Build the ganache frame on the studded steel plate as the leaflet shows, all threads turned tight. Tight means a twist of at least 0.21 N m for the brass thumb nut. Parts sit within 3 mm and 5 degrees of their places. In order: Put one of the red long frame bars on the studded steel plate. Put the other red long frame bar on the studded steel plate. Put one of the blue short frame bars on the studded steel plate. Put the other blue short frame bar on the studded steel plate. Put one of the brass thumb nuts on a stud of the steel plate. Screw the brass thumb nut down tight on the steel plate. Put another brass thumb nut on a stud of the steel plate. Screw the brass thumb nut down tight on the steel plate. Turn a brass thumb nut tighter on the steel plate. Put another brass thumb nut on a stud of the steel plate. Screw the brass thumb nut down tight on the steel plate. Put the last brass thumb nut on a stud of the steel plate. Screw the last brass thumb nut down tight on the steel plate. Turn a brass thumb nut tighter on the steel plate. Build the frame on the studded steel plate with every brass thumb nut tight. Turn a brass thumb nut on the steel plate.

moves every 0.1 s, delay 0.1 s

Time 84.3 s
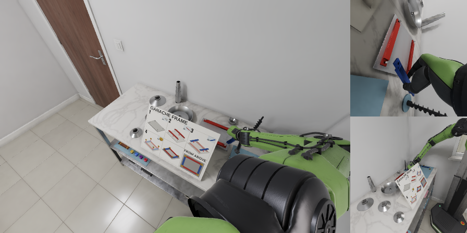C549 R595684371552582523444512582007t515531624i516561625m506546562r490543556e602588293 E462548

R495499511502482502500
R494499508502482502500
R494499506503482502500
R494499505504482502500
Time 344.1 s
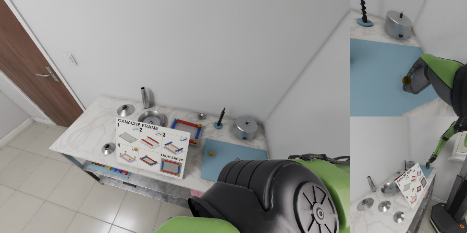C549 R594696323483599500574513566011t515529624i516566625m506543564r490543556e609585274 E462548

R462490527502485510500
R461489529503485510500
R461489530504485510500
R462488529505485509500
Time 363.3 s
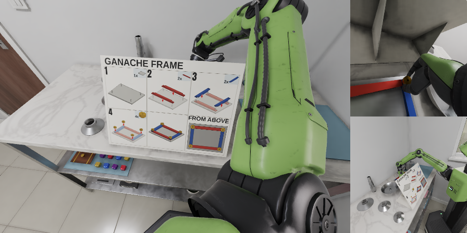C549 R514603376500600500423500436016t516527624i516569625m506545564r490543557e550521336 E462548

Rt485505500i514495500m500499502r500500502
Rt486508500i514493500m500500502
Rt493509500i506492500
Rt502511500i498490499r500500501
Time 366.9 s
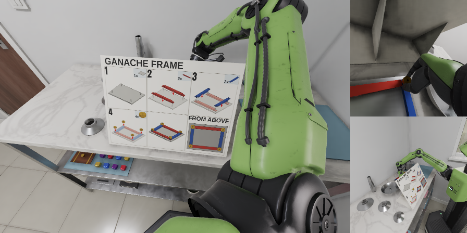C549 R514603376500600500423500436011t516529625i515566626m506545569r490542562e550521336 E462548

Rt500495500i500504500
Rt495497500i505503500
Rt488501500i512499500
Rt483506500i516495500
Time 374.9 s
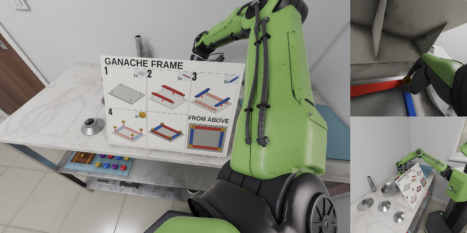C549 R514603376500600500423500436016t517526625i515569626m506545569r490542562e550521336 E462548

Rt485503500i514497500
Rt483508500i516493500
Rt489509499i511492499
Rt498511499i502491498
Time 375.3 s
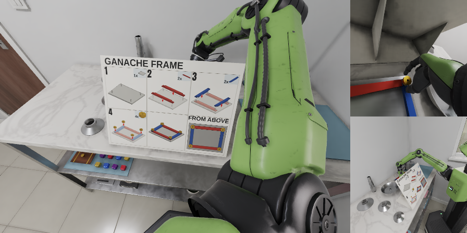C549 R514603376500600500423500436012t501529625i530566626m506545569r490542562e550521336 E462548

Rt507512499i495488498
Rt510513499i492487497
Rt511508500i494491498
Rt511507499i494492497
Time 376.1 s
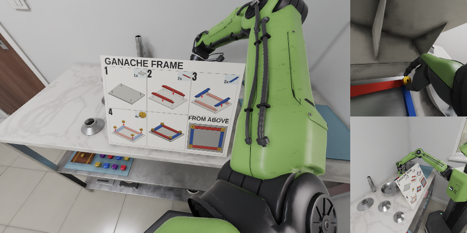C549 R514603376500600500423500436007t506532625i525563626m506545569r490542562e550521336 E462548

Rt512512496i494489496
R500500500t510513496i495488497
Rt508513496
Rt503499500i497501500
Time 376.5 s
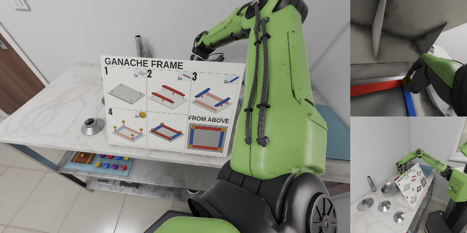C549 R514603376500600500423500436011t515529625i516566626m506545569r490542562e550521336 E462548

Rt502496500i499504500
Rt501495500i500505500
Rt495497500i505503500
Rt488501500i512499500
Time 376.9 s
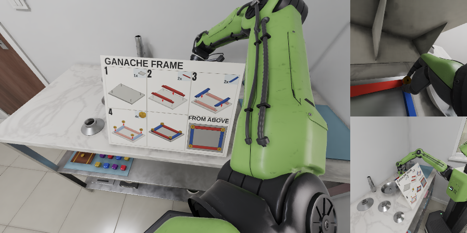C549 R514603376500600500423500436017t517525625i515570626m506545569r490542562e550521336 E462548

Rt483506500i516494500
Rt485508499i513492499
Rt494509499i505491499
Rt504511499i497489498
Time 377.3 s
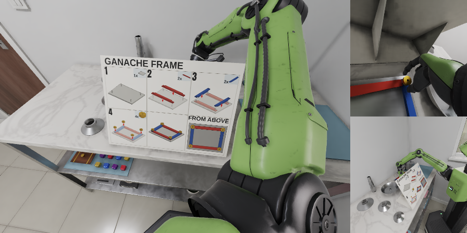C549 R514603376500600500423500436009t499531625i532564625m506545569r490542562e550521336 E462548

Rt510513499i493487497
Rt511508500i494491498
Rt511507500
Rt511507499i494492497
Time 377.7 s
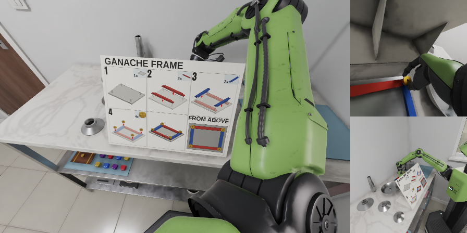C549 R514603376500600500423500436003t502535625i529560625m506545569r490542562e550521336 E462548

Rt512508498i494492497
Rt513509497i493492496
Rt513510496i493491496
Rt513511496i493490496
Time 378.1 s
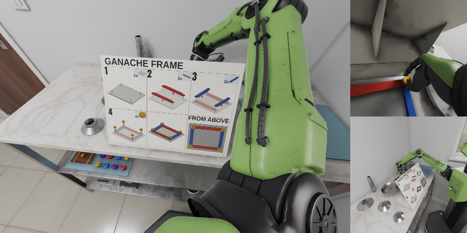C549 R514603376500600500423500436008t507531625i525564626m506545569r490542562e550521336 E462548

Rt511512496i494489496
Rt510513496i496488496
Rt504500500i496501500
Rt503497500i498503500
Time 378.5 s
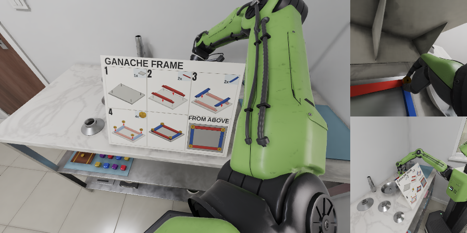C549 R514603376500600500423500436011t516529625i516566625m506545569r490542562e550521336 E462548

Rt502495500i499505500
Rt498496500i503503500
Rt490499500i509501500
Rt484504500i515496500
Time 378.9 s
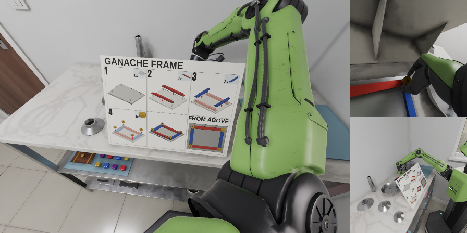C549 R514603376500600500423500436018t516525625i516571626m506545569r490542562e550521336 E462548

Rt483508500i515493500
Rt491509499i509492499
Rt500511499i500490499
Rt508513498i494487497
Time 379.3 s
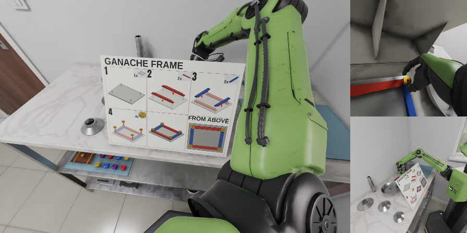C549 R514603376500600500423500436007t499532625i532563625m506545569r490542562e550521336 E462548

Rt510512499i493487497
Rt511507500i494492498
Rt511507499i494492497
Rt512507498i493493496
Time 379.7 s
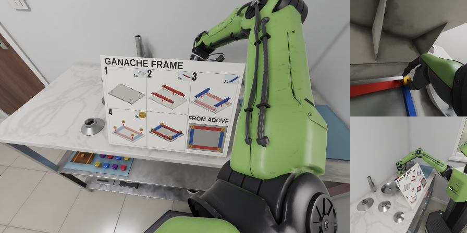C549 R514603376500600500423500436003t502535625i529560626m506545569r490542562e550521336 E462548

Rt512508497i493492496
Rt513509497i493491497
Rt512511497i493490497
R500500500t512512496i494489496
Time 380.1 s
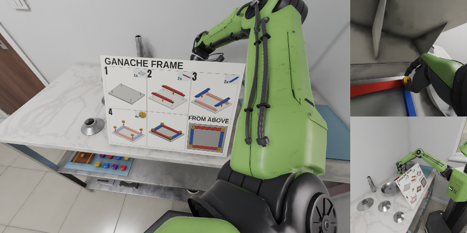C549 R514603376500600500423500436009t509530625i523565626m506545569r490542562e550521336 E462548

Rt510513496i495488496
Rt508514496
Rt503498500i498502500
Rt501495499i499505500
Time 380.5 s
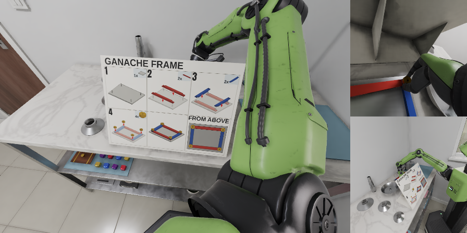C549 R514603376500600500423500436011t517529625i515566625m506545569r490542562e550521336 E462548

Rt500495499i501505500
Rt493497500i506502500
Rt486502500i513498500
Rt483507500i516493500
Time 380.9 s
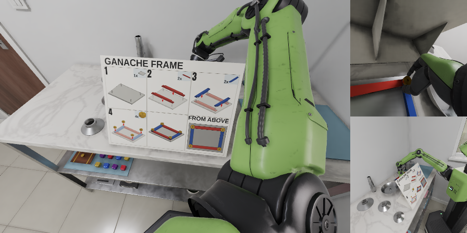C549 R514603376500600500423500436018t514524624i518571626m506545569r490542562e550521336 E462548

Rt487509500i512492500
Rt497510500i504491499
Rt506512499i496489498
Rt510513499i493487497
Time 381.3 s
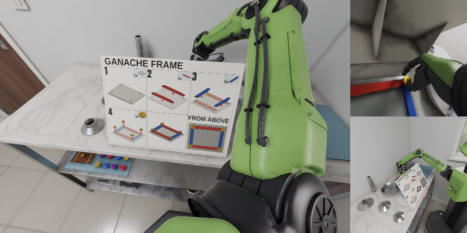C549 R514603376500600500423500436004t500534625i532561625m506545569r490542562e550521336 E462548

Rt511508500i494491498
Rt511507499
Rt512507499i494492497
Rt512508497i493492496
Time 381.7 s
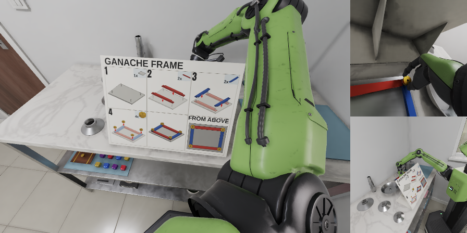C549 R514603376500600500423500436004t503534625i529560626m506545569r490542562e550521336 E462548

Rt512509497i492492496
Rt513510496i493491496
Rt512511496i493490496
Rt511513496
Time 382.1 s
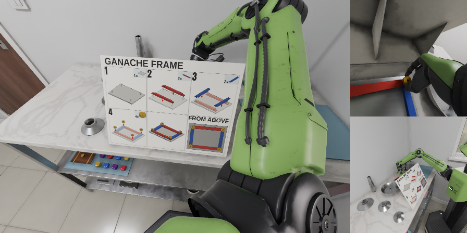C549 R514603376500600500423500436010t510530625i521565626m506545569r490542562e550521336 E462548

Rt509513496i497488496
Rt504499500i498501500
Rt502496500i498504500
Rt501495500i499505500
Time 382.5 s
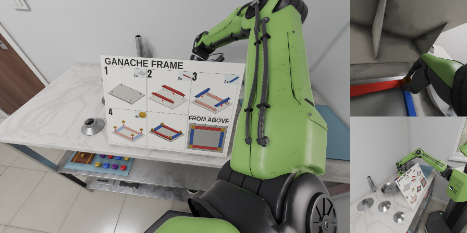C549 R514603376500600500423500436013t517528625i515567626m506545569r490542562e550521336 E462548

Rt496497500i503503500
Rt489500500i510500500
Rt484505500i516495500
Rt485508500i515492500
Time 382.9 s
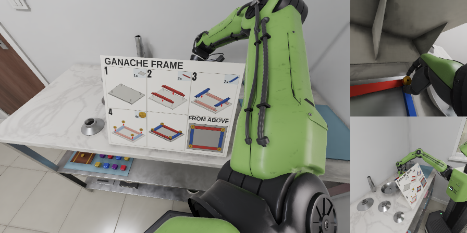C549 R514603376500600500423500436018t510525625i521570626m506545569r490542562e550521336 E462548

Rt492509499i507491499
Rt502511499i498489498
Rt509513498i493487497
Rt512509500
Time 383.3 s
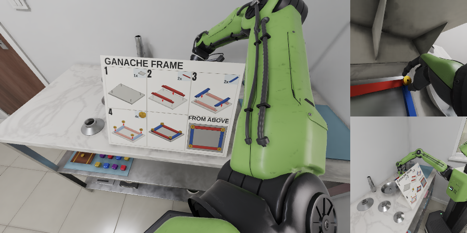C549 R514603376500600500423500436002t500535624i530560625m506545569r490542562e550521336 E462548

Ri495492498
Rt511507499i494492497
Rt511508498i493492497
Rt513509497i493492496
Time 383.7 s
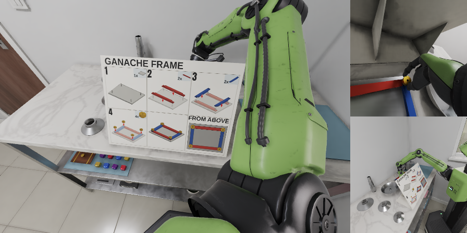C549 R514603376500600500423500436004t503533625i528561626m506545569r490542562e550521336 E462548

Rt513510497i493491496
Rt513511496i493490496
Rt512512496i494489496
Rt510513496i495488497
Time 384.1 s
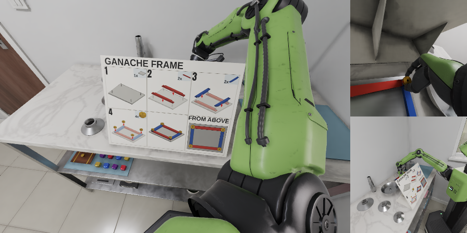C549 R514603376500600500423500436010t511530625i520565626m506545569r490542562e550521336 E462548

R500500500t505500500i496501500
Rt503498500i498503500
Rt501495500i499505500
Rt499496499i502503499
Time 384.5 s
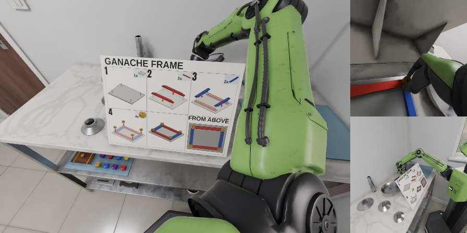C549 R514603376500600500423500436014t517528625i515568626m506545569r490542562e550521336 E462548

Rt492498500i508501500
Rt485503500i514497500
Rt483507500i516493500
Rt489509500i510492500
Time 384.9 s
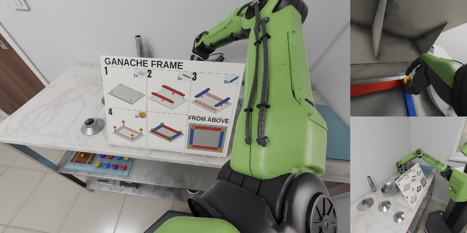C549 R514603376500600500423500436016t506526625i525569626m506545569r490542562e550521336 E462548

Rt499511499i502490499
Rt507513499i495488498
Rt510513498i493487496
Rt511508499i494492497
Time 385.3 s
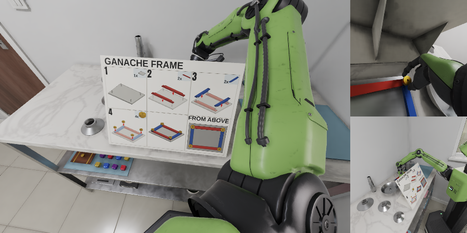C549 R514604376500600500423500436002t501536625i530559625m506545569r490542562e550521336 E462548

Rt511507499
Rt512507499i494493497
Rt512508498i493492497
Rt513509497i493492497
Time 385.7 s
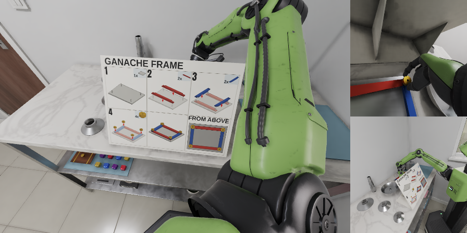C549 R514604376500600500423500436005t504533625i528561625m506545569r490542562e550521336 E462548

Rt513510496i492491496
Rt512512496i493490496
Rt511513496i494489496
Rt509514496
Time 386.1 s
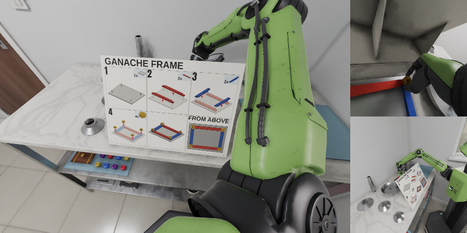C549 R514604376500600500423500436011t513529625i518566626m506545569r490542562e550521336 E462548

Rt504499499i498502500
Rt502496499i499504500
Rt500495499i500505500
R500500500t494497500i505503500
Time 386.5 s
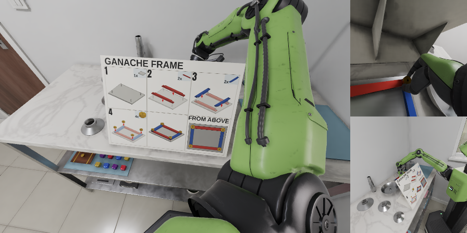C549 R514604376500600500423500436015t518527624i515569625m506545569r490542562e550521336 E462548

Rt487501500i512499500
Rt483506500i516494500
Rt486508500i514492500
Rt494509500i505491499
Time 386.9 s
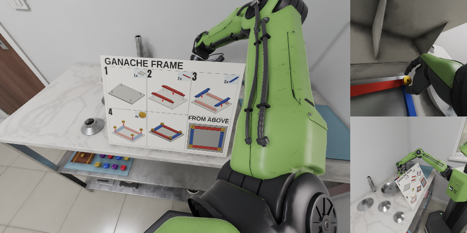C549 R514604376500600500423500436013t503528624i529568626m506545569r490542562e550521336 E462548

Rt504511500i497489498
Rt510513499i493487497
Rt512508500i494491498
hold
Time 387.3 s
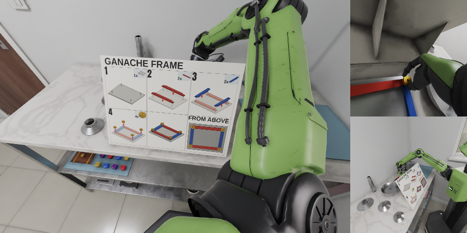C549 R514604376500600500423500436002t501536624i530559625m506545569r490542562e550521336 E462548

Rt511507499i494492497
Rt511508498i493492497
Rt512509497i492492496
Rt513510496i493492496
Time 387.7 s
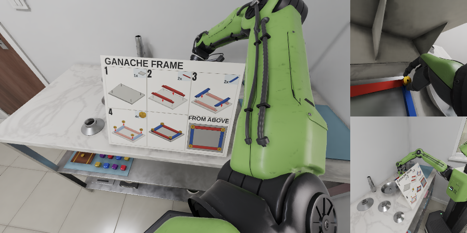C549 R514603376500600500423500436006t505532625i526562626m506545569r490542562e550521336 E462548

Rt513511496i494490496
Rt512512496i495489497
Rt510513496i496488497
Rt505500500i496501500
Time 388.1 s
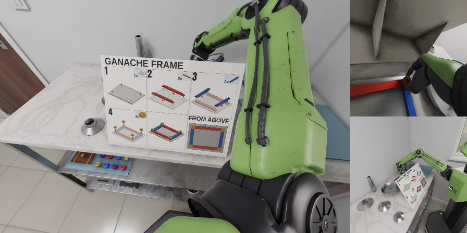C549 R514604376500600500423500436011t514529625i518566626m506545569r490542562e550521336 E462548

Rt503497500i498503500
Rt502495500i499505500
Rt497496500i502503500
Rt490499500i509501500
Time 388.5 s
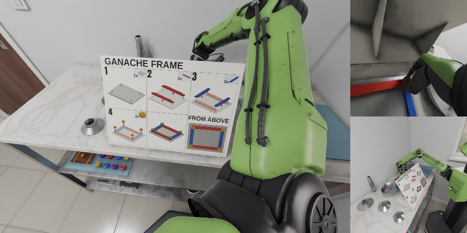C549 R514604376500600500423500436017t518526625i515570626m506545569r490542562e550521336 E462548

Rt484504500i515496500
Rt483508499i515493499
Rt491509499i509491499
Rt500511499i500490498
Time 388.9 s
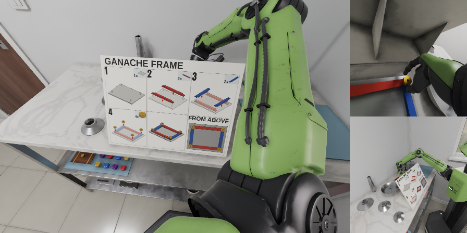C549 R514604376500600500423500436011t500530625i531566626m506545569r490542562e550521336 E462548

Rt508512499i494488497
Rt510512499i493488497
Rt511508500i495492498
Rt511507499i494492498
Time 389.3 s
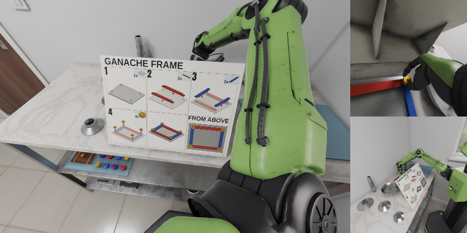C549 R514604376500600500423500436002t501535624i529559625m506545569r490542562e550521336 E462548

Rt512507498
Rt512508498i493492497
Rt513509497i493492496
Rt513511497i493491496
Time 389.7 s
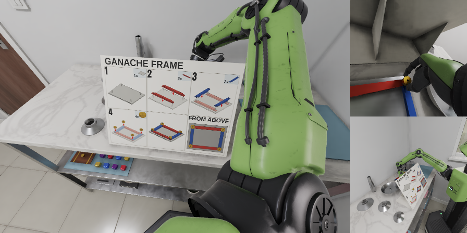C549 R514604376500600500423500436007t506532625i525563626m506545569r490542562e550521336 E462548

Rt512512496i493490496
Rt511513496
hold
Rt503498499i498502500
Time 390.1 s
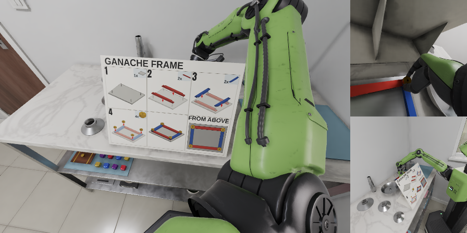C549 R514604376500600500423500436011t515529625i516566625m506545569r490542562e550521336 E462548

Rt502495499i499505500
Rt500495500i500505500
Rt493498500i506502500
Rt486502500i513498500
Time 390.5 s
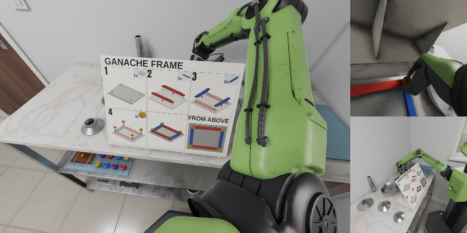C549 R514604376500600500423500436018t517525624i515571625m506545569r490542562e550521336 E462548

Rt483507500i516493500
Rt488509500i512492500
Rt496510500i503491499
Rt505512499i496489498
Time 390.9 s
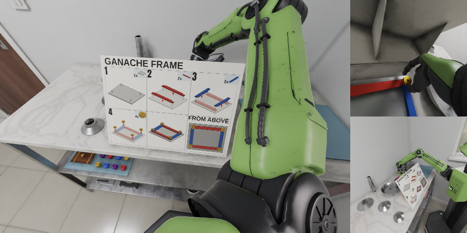C549 R514604376500600500423500436008t500531625i532564626m506545569r490542562e550521336 E462548

Rt510513499i493487497
Rt511508500i494491498
Rt511507499
Rt512507499i494492497
